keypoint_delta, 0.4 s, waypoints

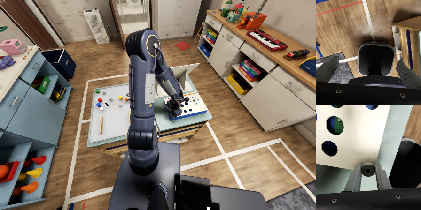R 104 684 364, 0 100 0, 49 0 -87, 25. L -466 378 -148, 0 100 0, 12 0 99, 110. Base. Head -83 57. Camera 755, 0 83 55, 100 0 0

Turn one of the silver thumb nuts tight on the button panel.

R500500500530499480472499520 L500500500 B500500500 E501500
